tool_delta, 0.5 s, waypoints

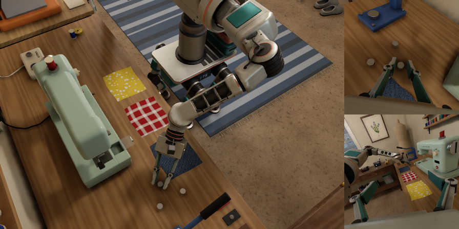R -253 746 1062, 39 12 -91, -92 9 -38, 144. L -27 985 343, -26 72 -65, -93 0 38, 32. Camera 1014, 1 84 54, 100 -2 0

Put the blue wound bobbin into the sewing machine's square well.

R500500500 L501500502500500500480
